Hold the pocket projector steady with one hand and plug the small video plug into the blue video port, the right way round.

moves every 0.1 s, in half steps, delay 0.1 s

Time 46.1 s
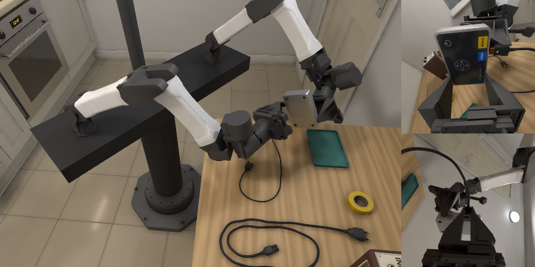C547 R552625403574479564450420532014 L571632388451524416430547554070

hold
hold
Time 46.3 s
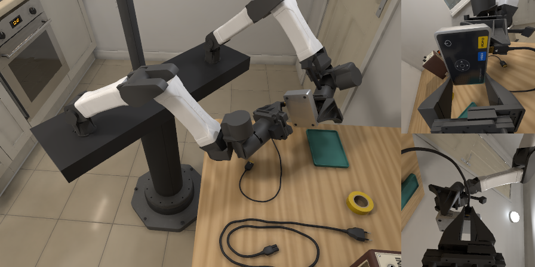C547 R552625403574479564450420532014 L572632388451524416430546554070

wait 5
R510440507 L496436512
R511436506 L494434512
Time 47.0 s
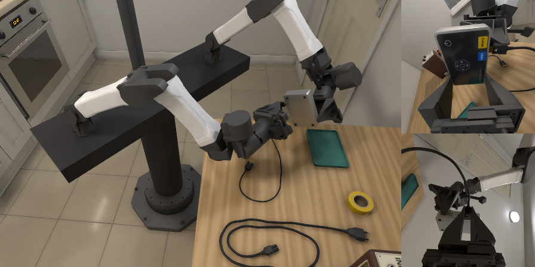C547 R552625403574479564450420532014 L572632389451524416430546554070

hold
hold
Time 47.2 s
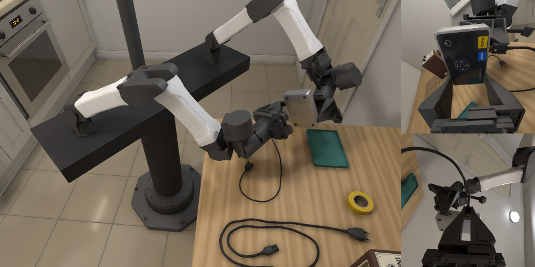C547 R553624403574479564449420532014 L571632389451524416430546554070

hold
hold
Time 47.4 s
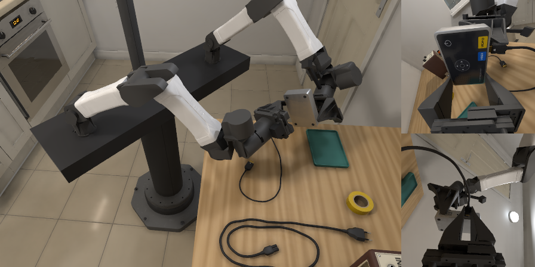C547 R553624403573479565449420532014 L571631389451524416430546554070

R508442506
hold
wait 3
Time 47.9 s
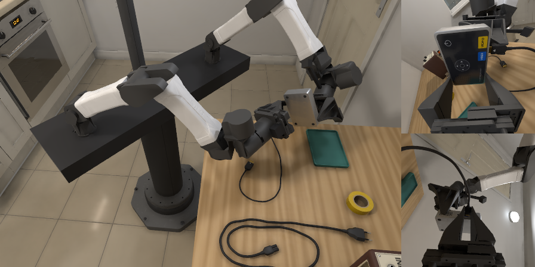C547 R553624403574479565449420532014 L571631389451524416430546554070

R506444505 L494438511
R504444505 L494434511
hold
L494432511
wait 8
R505446503 L494432512
hold
hold
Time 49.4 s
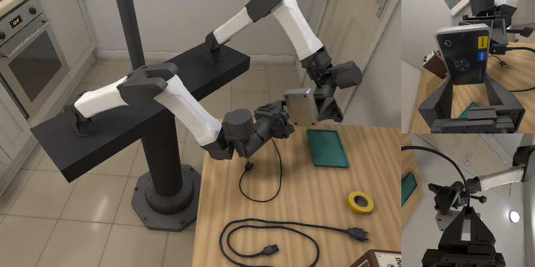C547 R553623403574479565450420532014 L571631389451524416430546554070

L494434512
hold
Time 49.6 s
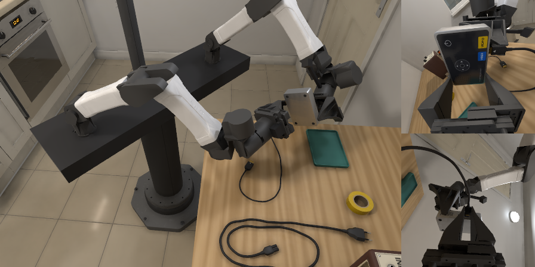C547 R553623403574479565450420532014 L571631389451524416430546554070

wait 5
R509478505504502500500 L494434511
R512504504508502506500 L494432511
R512510504510502507500
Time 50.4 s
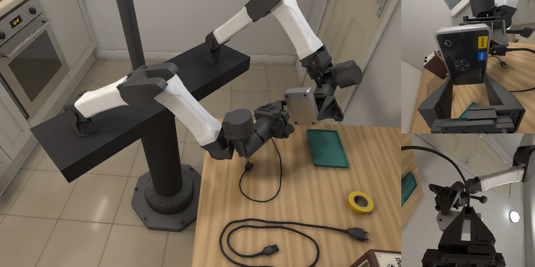C547 R553623403574479565450420532014 L571630389451524416430546554070

R513508500510504507500
R518490487509512500500 L486438511487508495500
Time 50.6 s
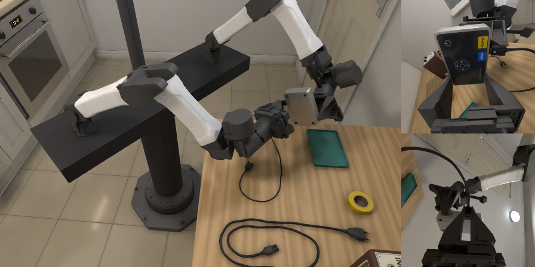C547 R553624403574479564450419531014 L571630389451524416430546554070

R526470468509522491500 L476446512486512497500
R535446446508532484500 L464456513486516497500
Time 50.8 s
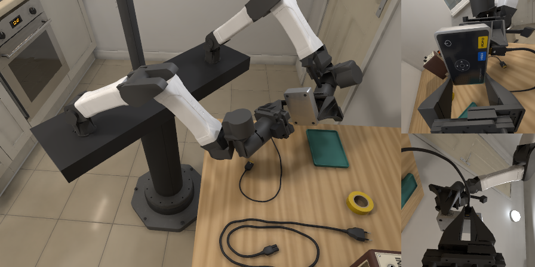C547 R553624403574479564451418530014 L571630389451524416430546554070

R541426429510540476500 L456464515486518497500
R540422431508542475500 L458466516485518499500
L459466517
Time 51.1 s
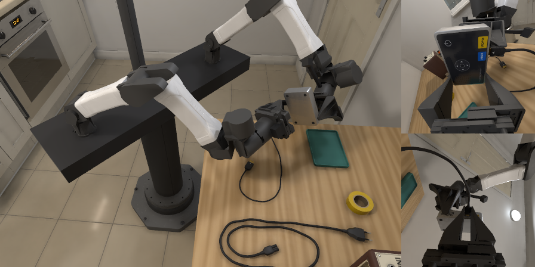C547 R553623402575479563451419531014 L570631389450524417430546555070

hold
R539424434
R539426434508538475500
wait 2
R545400397509552466500 L441500519488522501500
R551376359511566458500 L422534520491528504500
R556346324513580448500 L404562524494532508500
R559322296514592442500 L390582529498536512500
